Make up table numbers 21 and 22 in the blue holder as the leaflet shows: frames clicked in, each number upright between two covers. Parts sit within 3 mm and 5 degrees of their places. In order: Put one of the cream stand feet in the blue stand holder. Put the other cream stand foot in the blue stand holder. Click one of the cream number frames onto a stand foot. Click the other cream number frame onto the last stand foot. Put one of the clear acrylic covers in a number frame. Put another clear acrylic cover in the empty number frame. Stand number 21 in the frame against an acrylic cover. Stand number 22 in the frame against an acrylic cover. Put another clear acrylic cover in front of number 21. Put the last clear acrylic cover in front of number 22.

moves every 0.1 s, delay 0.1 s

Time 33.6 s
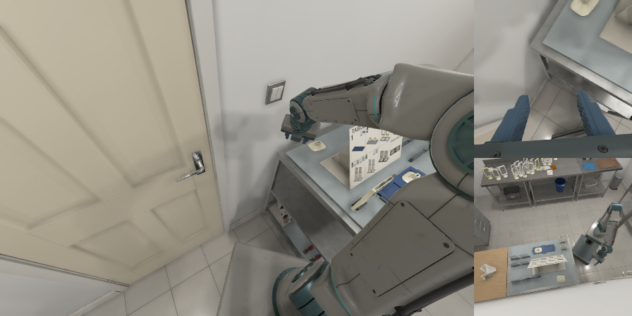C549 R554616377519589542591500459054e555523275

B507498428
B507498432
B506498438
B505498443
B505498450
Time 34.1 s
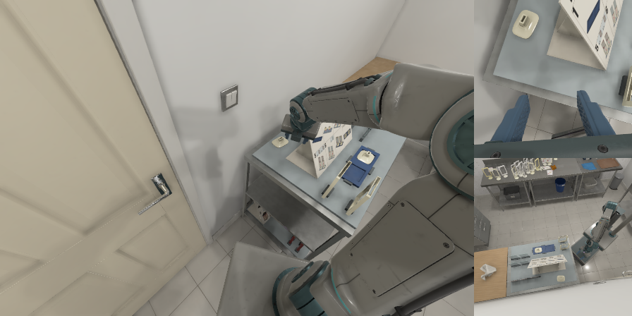C549 R554616377519589542591500459054e555523275

B504498456
R499500500 B503498463
B501498471
B501498477
B500498484
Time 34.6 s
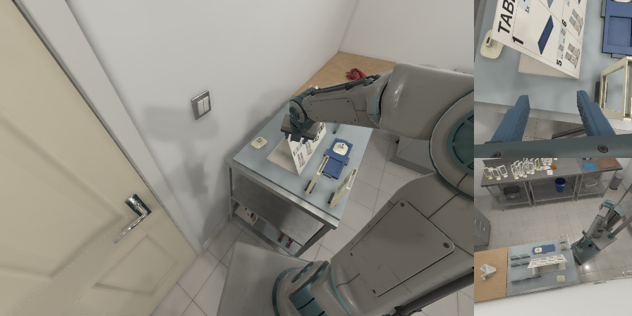C549 R554616377519589542591500459054e555523275

R499500500
hold
hold
hold
hold
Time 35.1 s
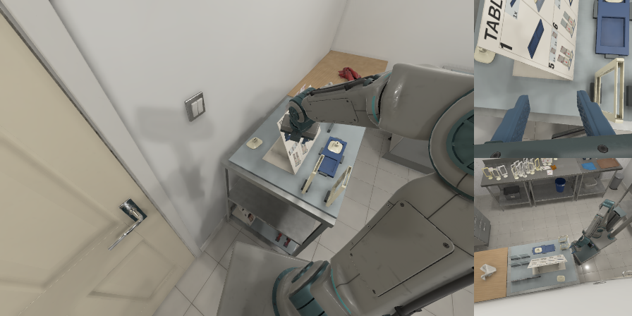C549 R554616377519589542591500459054e555523275

R493506506500501500488 B500500500
R486514513500503500500
R477523522499505501500
R472529528499506501500
R467532531499507500500
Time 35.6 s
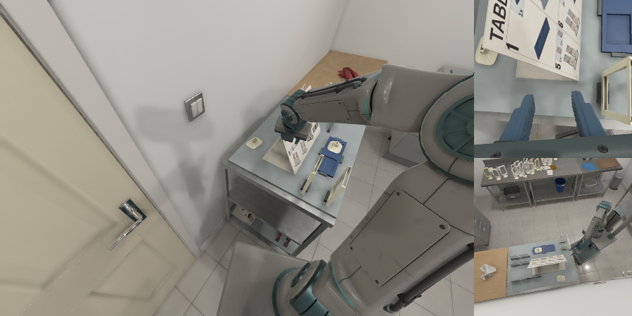C549 R549621382520589541589500455042e559526284

R466534533499508500500
R468535534499508501500
R470535535499507501500
R475533539500507501500
R478531543500507501500
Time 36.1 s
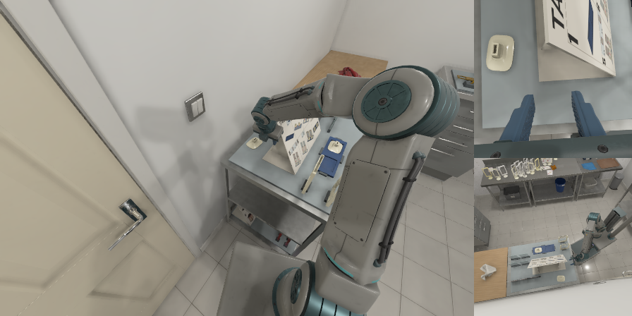C549 R532638398524590536583500444042e558540313

R485530547500508501500
R491528550499507501500
R495527552499506501500
R498527551500504501500
R499527548501502500500
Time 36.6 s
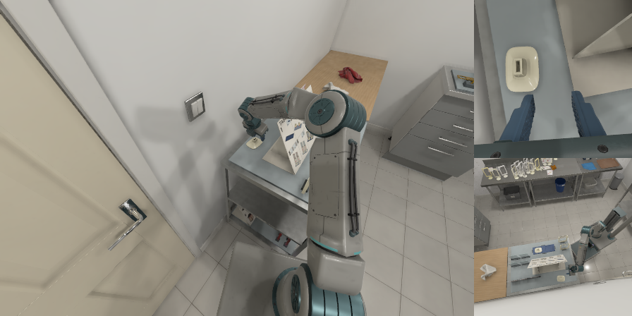C549 R525654422527591531575500434042e551562335

R500526543
R501522531
R502517519
R502508509
hold
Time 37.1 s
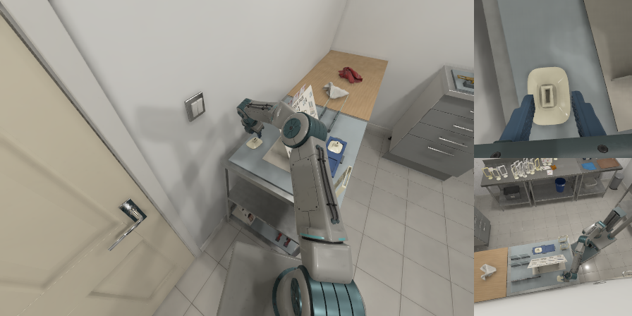C549 R525665439528591530574499432042e544583346

hold
hold
hold
hold
R499507502500501501500
R497515505499501501500
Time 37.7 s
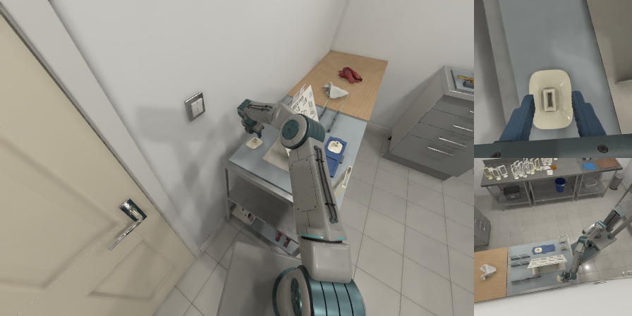C549 R525667440528591531574500433042e544584347

R498521505
R500520504
R502516501
R501513501e503510502
hold
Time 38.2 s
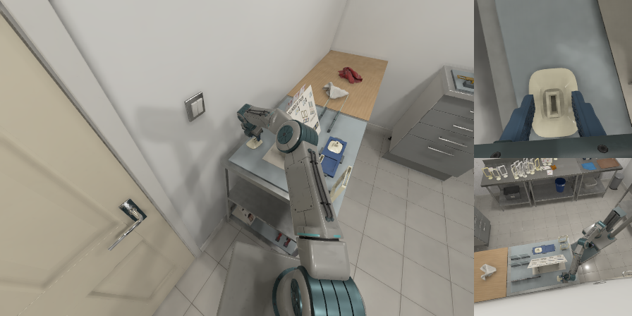C549 R524675442527592530573500432042e542591349

hold
hold
R500500499500500500494
hold
R500500500500500500494
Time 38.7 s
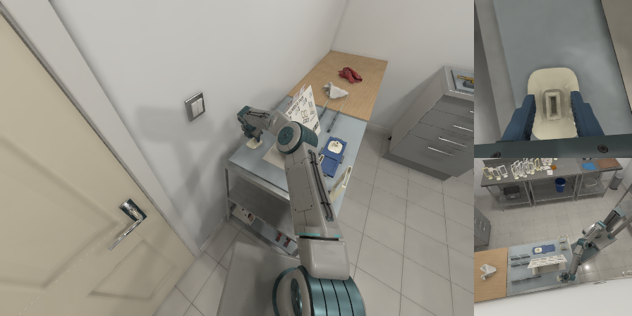C549 R524677442527591530573500432036e543592349

R500500500
R500500500500500500494
hold
R501500500500500500494
hold
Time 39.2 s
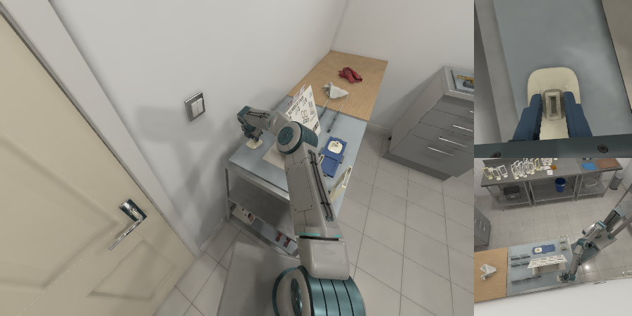C549 R524677442527591530573500432024e543592349

R500500500500500500494
hold
R500500500500500500495
hold
R500500500500500500495
R500500500500500500504
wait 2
R500490497
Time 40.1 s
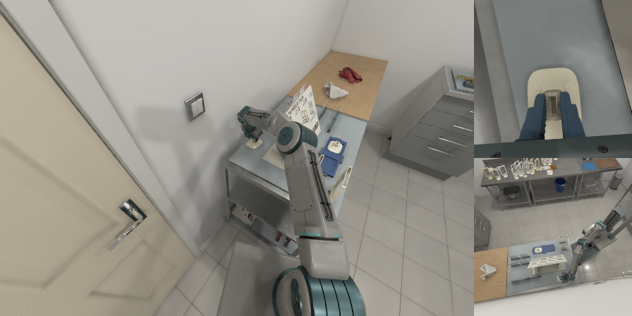C549 R524677442528591530573500432015e543593350

R500480493
R499471480
R499470467
R499468456
R501468451499499500500
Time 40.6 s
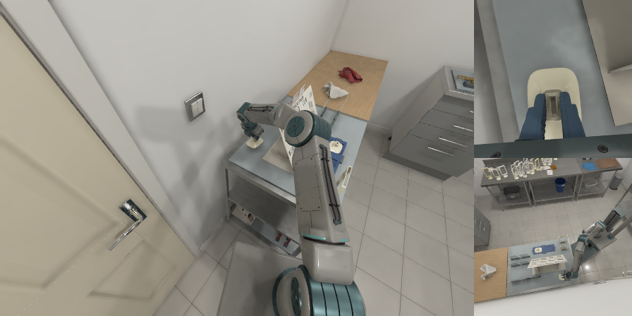C549 R524666433528591530573500432015e546580345

R502469449
R503470449499499500500e515453467
R506471449499499500500
R509472450499498500500
R513473450
